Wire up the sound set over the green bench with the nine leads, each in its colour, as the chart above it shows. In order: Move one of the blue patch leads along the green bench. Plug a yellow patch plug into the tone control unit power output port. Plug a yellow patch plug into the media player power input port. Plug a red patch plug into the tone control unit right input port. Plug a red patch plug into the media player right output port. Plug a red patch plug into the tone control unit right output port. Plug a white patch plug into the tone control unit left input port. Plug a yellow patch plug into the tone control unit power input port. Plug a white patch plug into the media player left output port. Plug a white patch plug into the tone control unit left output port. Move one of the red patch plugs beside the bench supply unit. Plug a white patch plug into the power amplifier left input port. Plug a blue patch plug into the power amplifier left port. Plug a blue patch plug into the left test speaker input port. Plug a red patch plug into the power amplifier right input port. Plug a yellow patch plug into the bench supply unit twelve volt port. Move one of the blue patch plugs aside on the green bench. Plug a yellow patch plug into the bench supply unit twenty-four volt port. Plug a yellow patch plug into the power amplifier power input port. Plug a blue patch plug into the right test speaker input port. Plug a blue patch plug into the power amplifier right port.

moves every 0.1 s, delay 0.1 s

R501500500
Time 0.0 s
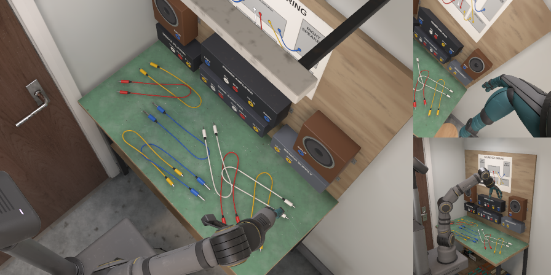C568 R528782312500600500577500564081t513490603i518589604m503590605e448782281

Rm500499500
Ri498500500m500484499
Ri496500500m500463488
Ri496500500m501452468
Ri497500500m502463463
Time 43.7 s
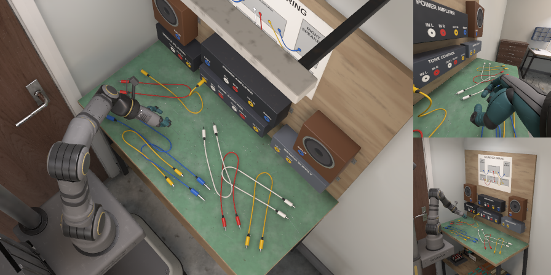C568 R464863418546577544567503426010t514524591i514555592m506537562e416785353

R483501480502500495500
R490500488
hold
hold
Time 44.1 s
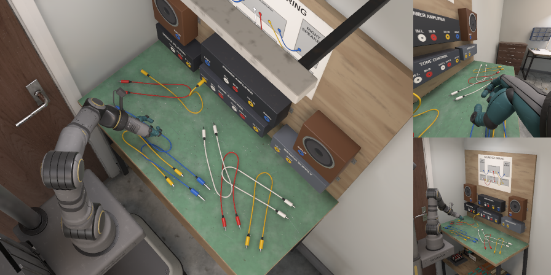C568 R458863412550573546567500426010t514524591i514555592m506537562e413783347

R501500500500500500500
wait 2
B500501500
B500509500
B500524499
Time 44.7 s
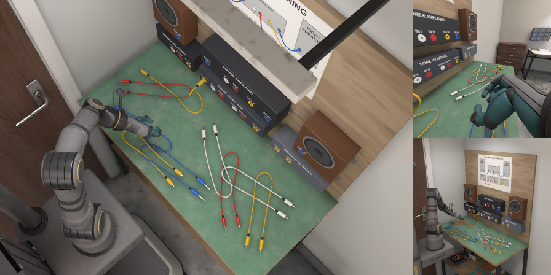C568 R458863412550573546567500426010t514524591i514555592m506537562e413783347

B501540499
B501550499
B501552499
B501546499
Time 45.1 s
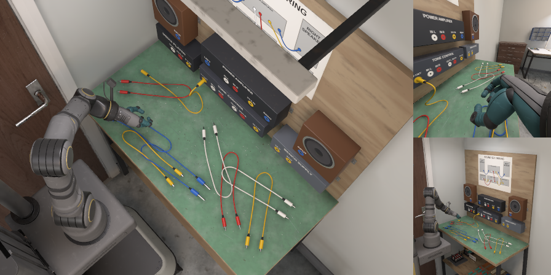C568 R449863423550573546567500426010t514524591i514555592m506537562e404783357

B501534499
B500517500
hold
hold
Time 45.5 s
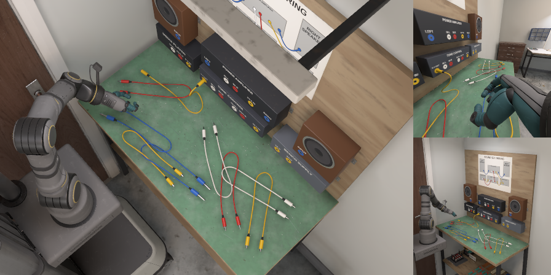C568 R439864434551573545567500426010t514524591i514555592m506537562e394783368

hold
hold
hold
hold
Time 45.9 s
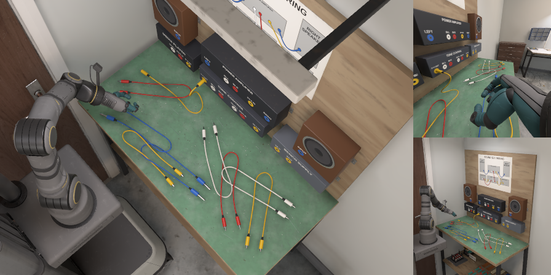C568 R439863433550573546567500426010t514524591i514555592m506537562e394783368

R503505507500497498500
R505510515500494496500
R507516524500489494500
R508518529500486492500
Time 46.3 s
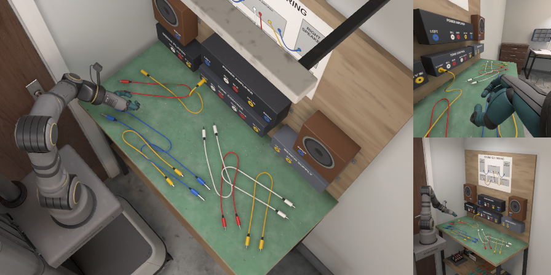C568 R440866436551572548570498429010t514524591i514555592m506537562e394784371

R508517527500483491500
R507515524501481490500
R507513520502480489500
R506513519503479489500
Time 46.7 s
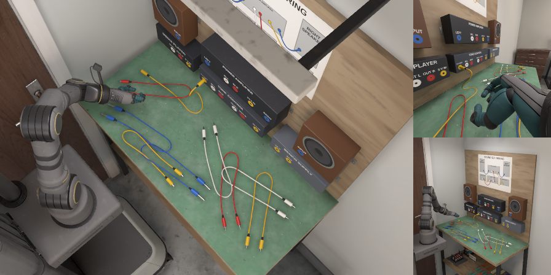C568 R443871446548566558582490444010t514524591i514555592m506537562e395787379

R506512518503478491500
R507511517503478493500
R507509515503477495500
R508509513503477496500
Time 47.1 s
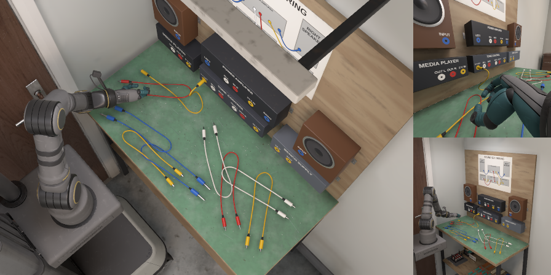C568 R444875453538559571592482466010t514524591i514555592m506537562e396789384

R507508513502476496500
R508508513502477497500
R508508513502476497500
R508508513503477498500
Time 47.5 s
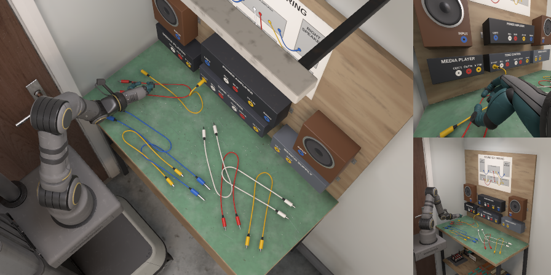C568 R446878459519556580597478493010t514524591i514555592m506537562e400791386

R508507513501477500500
R508506513499477502500
R507505512496477503500
R507505511494478504500
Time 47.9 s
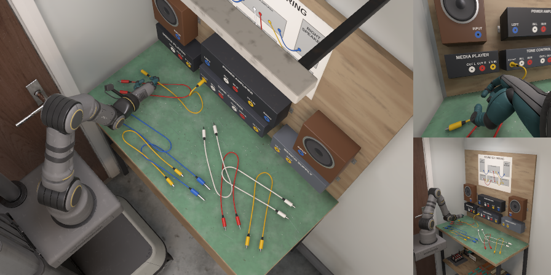C568 R448881463499555583596477516010t514524591i514555592m506537562e406793388

R507504510492478504500
R508504510491478504500
R507504511491478504500
R507504511491479503500
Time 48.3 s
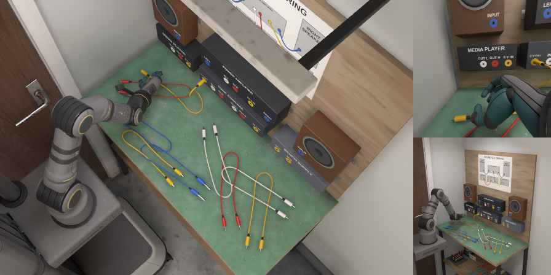C568 R449883467475561575589484543010t514524591i514555592m506537562e412794387

R507504511491479502500
R506503510490479501500
R505504509490479501500e515512505
R504506508491480500500
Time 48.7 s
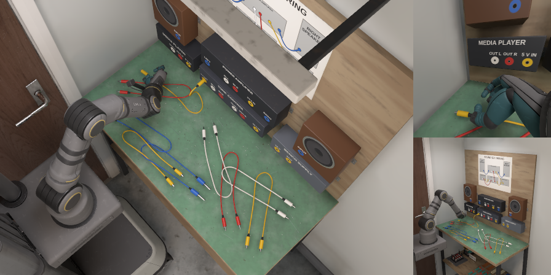C568 R450885471454569556573494568010t514524591i514555592m506537562e420797386

R501512510493485500500
R498518510495490500500
R496519509
R496516506
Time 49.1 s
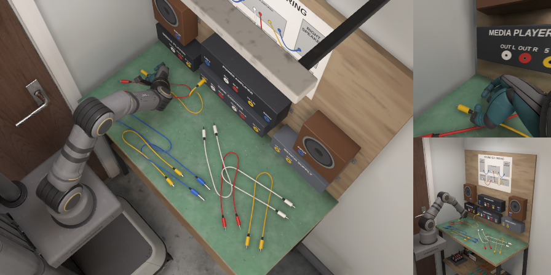C568 R450890474445573541560500580010t514524591i514555592m506537562e424802390

R497511503
R498506501
R499503501
hold
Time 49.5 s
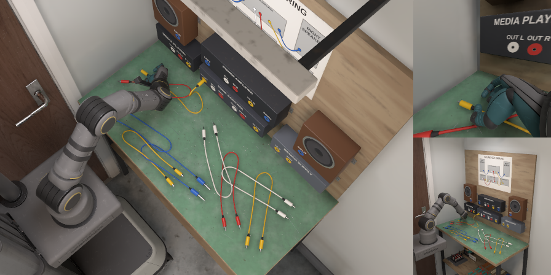C568 R449894475445573541560500580010t514524591i514555592m506537562e425805392

hold
hold
R497505502500497500500
R495510504500495500500
R494513505
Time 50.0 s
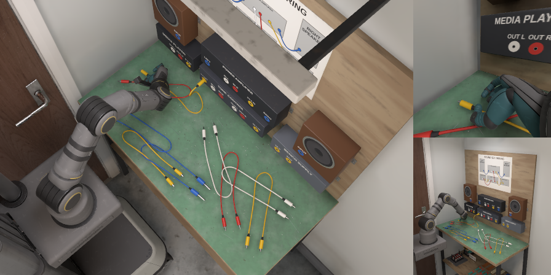C568 R449894476445573540559500581010t514524591i514555592m506537562e425806393

R496512503
R497511501500499500500
R498509501
R499506500
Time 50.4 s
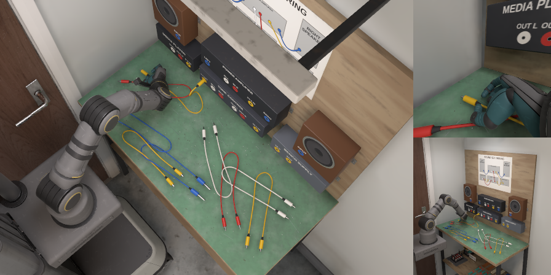C568 R447898477443573538556500583010t514524591i514555592m506537562e426809395

R500503500
hold
Rt500502500i500497500
Rt500504500i501495500
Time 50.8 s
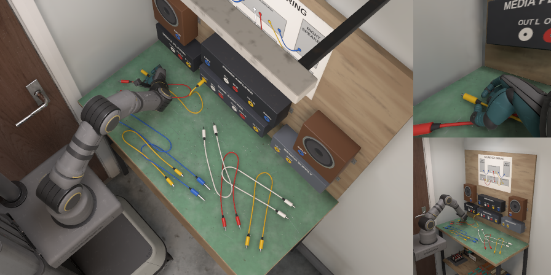C568 R447900477443573538555500583010t515524591i515555591m506537562e427810396

hold
Ri501495500
Ri500495500
Rt499504499i500495500
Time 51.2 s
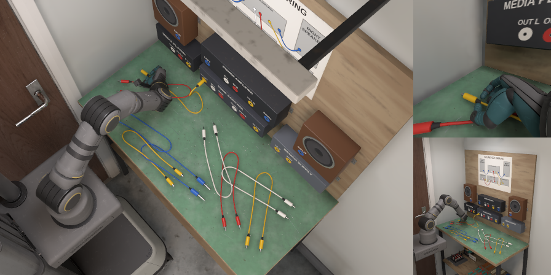C568 R447900477443573538555500583006t516525591i515550592m506537562e427810395

Rt499499499i500495500
Ri501495500
Ri501496500
Rt499499500i501496499
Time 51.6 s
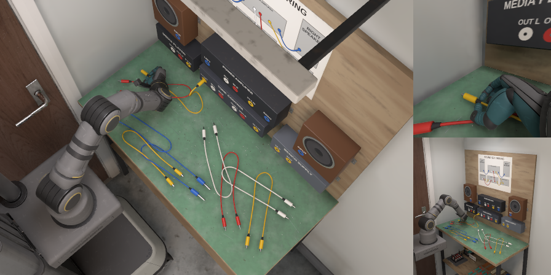C568 R447900477443573538556500583003t515525590i516544592m506537562e427810396

Ri500496499
Rt500506498i501495496m500500499
Rt500514494i502490492m500500497
Rt501520491i503486488
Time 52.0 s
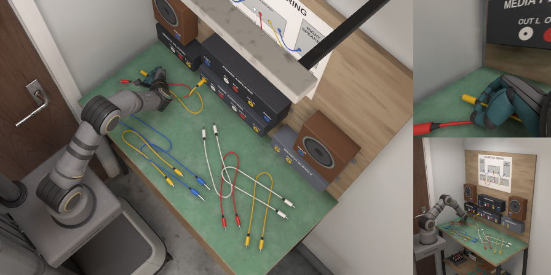C568 R447900477443573538555500583002t515525590i517540591m506537562e427810396

R500500501m500500497
R501497500t501519490i503484487m500500497
R502492500t502519490
R504486498t502520489i504484486m500500497
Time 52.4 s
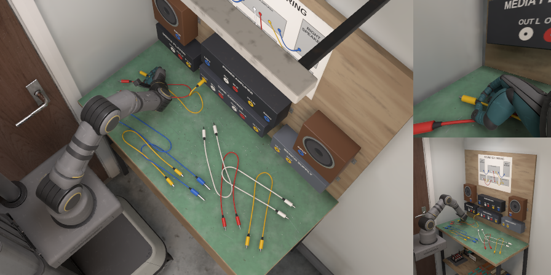C568 R446900477443573538556500583000t515527590i516541591m506537558e427810395

R505481496t501516492i503486489
R506478495t501512494i502489492m500500498
R506478495t501510495i502490493m500500498
R504484497m500500498
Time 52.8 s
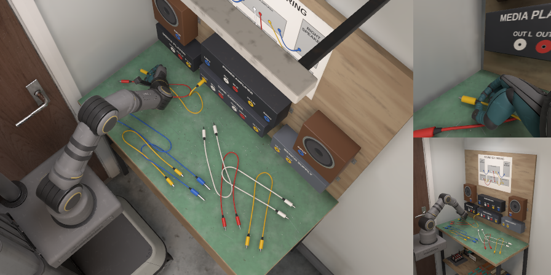C568 R448894476443573538556500583000t515527591i516541592m506537555e425807393

R502492498m500500498
R501498499
hold
hold
hold
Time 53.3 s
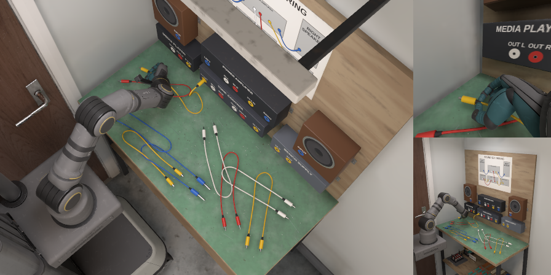C568 R449890475443573538556500583000t515527591i516541592m506537553e425805392

R501499499501503500500
R501498498503506501500
R502497496504510501500
R503497495505513501500
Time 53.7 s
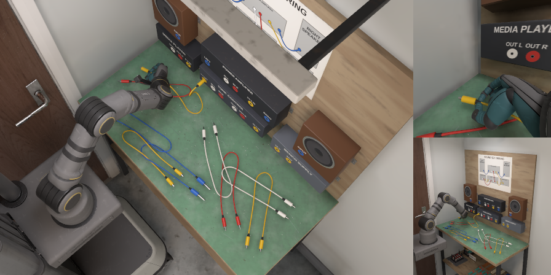C568 R449890475445572542559499581000t515527591i516541592m506537553e424804391

R503496494506517501500
R503496493507520501500
R504495493508521500500
R504496493508521499500
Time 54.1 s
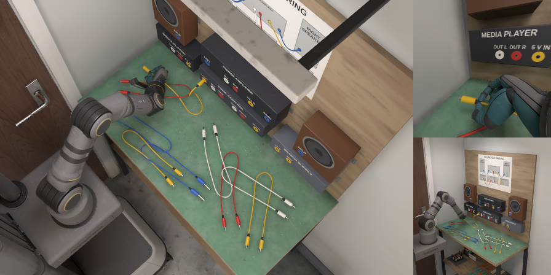C568 R450889474452568555572495569000t515527591i516541592m506537553e423801389

R504496493508522499500
R504496493508522499500t501512494i502489492m500501500
R504496493509522498500t502514493i503487490
R504496494508522498500t502516492i503486489
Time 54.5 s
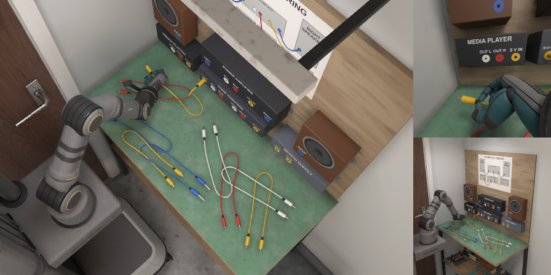C568 R452887472469562572588489547000t515527591i516541592m506537553e418799390

R504495494507522498500t502518490i504485487
R504494494505523499500t502519489i504483486
R505494493502523500500t502520488i504483485
R505493493500523501500t503520488
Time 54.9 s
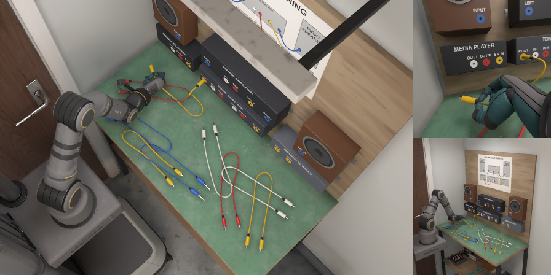C568 R454885470494556583597483518000t514528591i516541592m506538553e412798392

R506493493499523503500
R506493494498523504500
R506492494498524504500
R506491493499524504500
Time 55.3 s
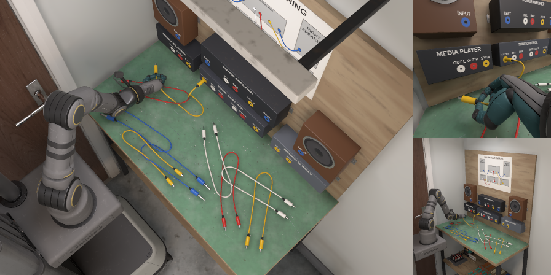C568 R456883468513557581599486494000t514528591i516541592m506538553e406796393

R507491492499523504500
R509491492499523505500
R510490491498522508500
R510489491498521510500t503518489i504483486
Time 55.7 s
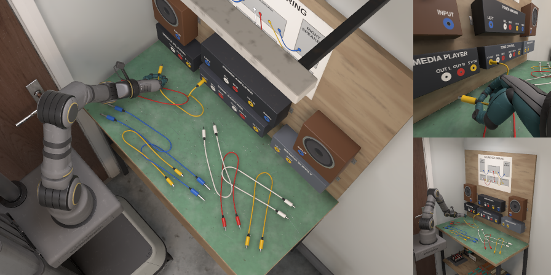C568 R460880465534559573593491464000t514528591i516541592m506538553e402796393

R511487490498520511500t503517490i504484487
R512487490498520511500t502512494i503488491m500500499
R513487489499520512500t501510495i502491493
R513487489500520512500
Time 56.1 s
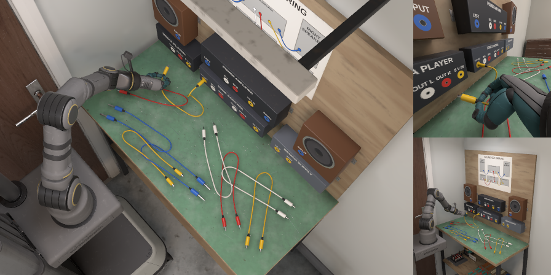C568 R463876462542565563583500445000t514528591i516541591m506538553e402794391

R513488489500519511500
R512489491500517510500
R512492495500513508500
R513494499501510506500
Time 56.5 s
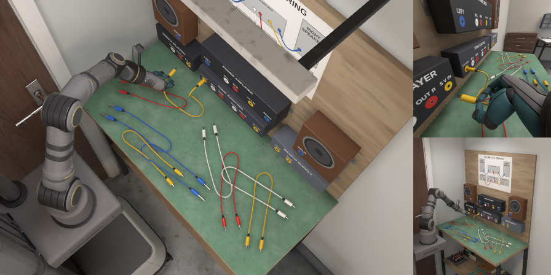C568 R468872458546571553567510427000t514528590i516541591m506538552e405794390

R513497504
R512499507
R509500506
R507500504
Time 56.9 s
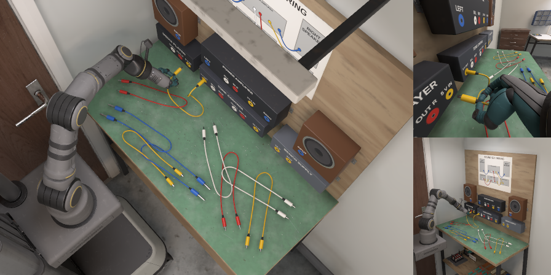C568 R472871459547574549560514421000t514528590i516541591m506538552e408796392

hold
hold
hold
R502500500498501501500
R502500501497502503500
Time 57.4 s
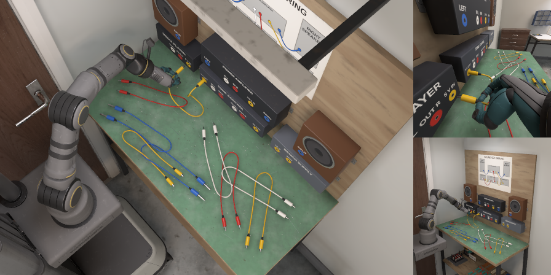C568 R474871460547574549560514421000t514528590i516541591m506538552e408797393

R503500501496503505500
R503500501496503506500
R503500501496503506500
R503500501
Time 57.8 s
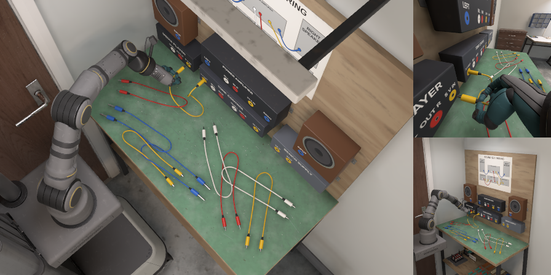C568 R474871460545578544557514419000t514528590i516541591m506538552e410799394

R502500501498501502500
R502500500499501501500
R501500499
hold
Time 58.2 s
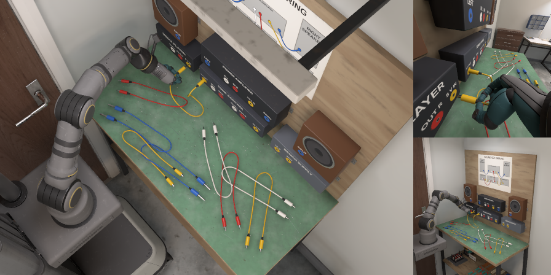C568 R475872461542581541555513418000t514528590i516541591m506538552e411801396

hold
hold
R503499502
R505499504501500501500
R506499505
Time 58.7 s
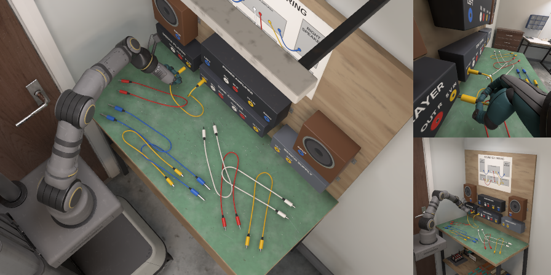C568 R475871461543581541555513417000t514528590i516541591m506538552e412801396

R506500504
R505500504
R506500505
R506500506500500500500t502512495i502489492m500500501
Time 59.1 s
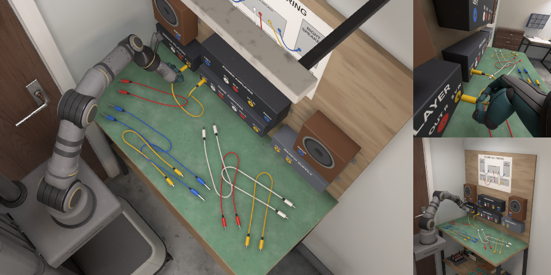C568 R477871462542581541554514417000t514528590i516541591m506538552e413802397

R507500507t503513494i503487491
R507501508t503515493i503486490
R507500509t504516492i504484488
R507501508t504518490i504483486
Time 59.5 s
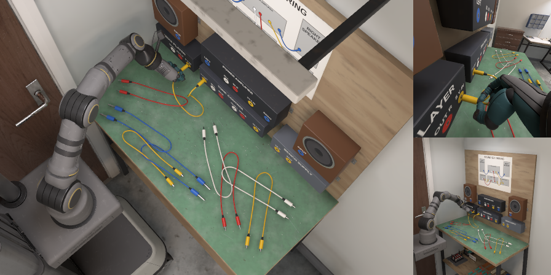C568 R477871464542581541554514417000t513529590i516541591m506538553e414804398

hold
R504500502
R502499499i504482486
R501499498
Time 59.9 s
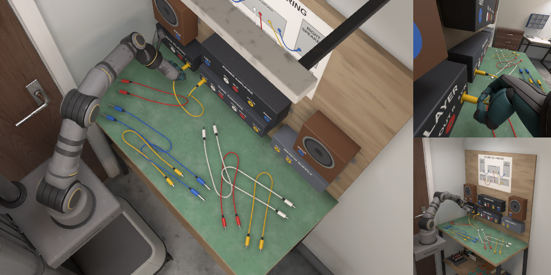C568 R478871464542581541554514417000t512530590i516541591m506538553e414805398

R499499497
hold
hold
Rt503515492i503486488m500500499
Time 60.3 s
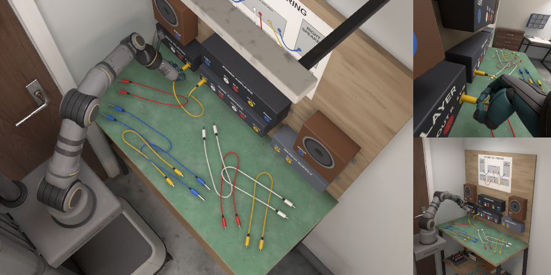C568 R478871464542581541554514417000t513529590i516541591m506538553e414803398

Rt504515492
Rt504517490i504484486
hold
Rt503513493i502490491m500499503
Rt502503499i500503498m500497504
Rt501495501i498513500m499499510
Rt502494501i498514500
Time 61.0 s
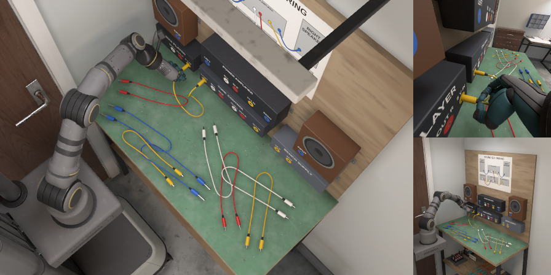C568 R478871464542581541554514417000t513529590i516542591m506537554e414803398

Rt501494501i498513501m500501505
Rt500497500i499505501
R500500499i500501500m500500501
R500498499t500500499
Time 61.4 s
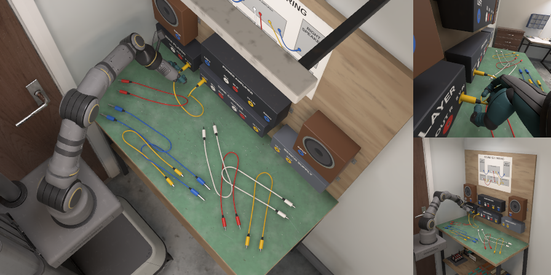C568 R478871464542581541554514417011t515523591i514556592m505536562e414803397

R497491496i500499500
R494483494500499500500
R487484493499496498500
R481492493499492495500
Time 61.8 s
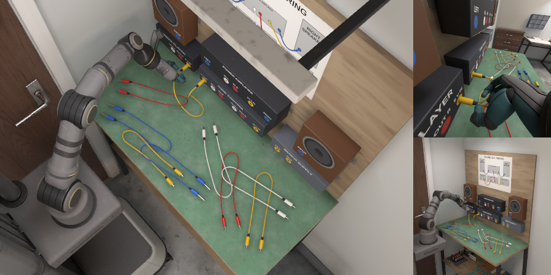C568 R476868462542581542555514418010t514524590i514555592m505536562e413801396

R474504494499487493500e479483488
R471512494499483491500
R474513495499481490500
R480512496499480490500
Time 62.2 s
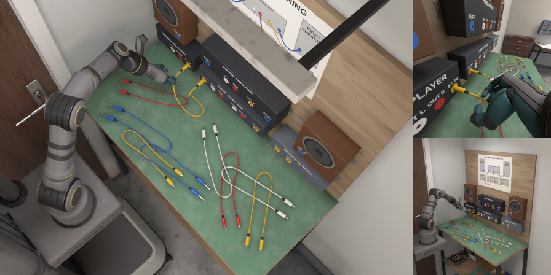C568 R469868461542578546566509426010t515524590i514555592m505536562e406796391

R485509497500480491500
R487509497501480491500
R486509497502480491500
R485510497502480491500
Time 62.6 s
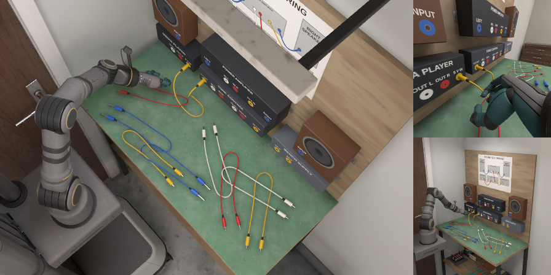C568 R461872460538572558585498447010t515524590i514555592m505536562e402792388

R485509496503480492500
R485509497503480493500
R488508497502479496500
R492506498501478499500
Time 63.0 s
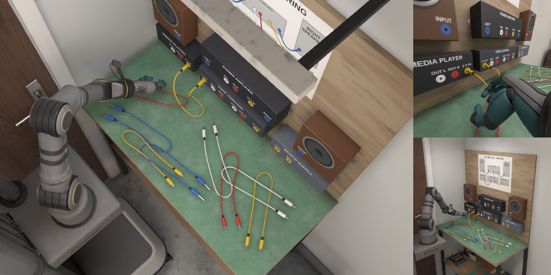C568 R455876459529567568595491469010t515524590i514555592m505536562e400790385

R495504498500478501500
R496503498499478502500
R495504499498478502500
R495504499499477502500
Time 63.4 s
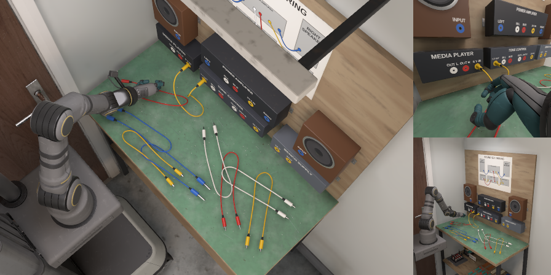C568 R452877459510567573599491495010t515524590i514555592m505536562e401788381

R495504499499477501500
R495504499499477501500
R494504499498477501500
R494504500498478501500
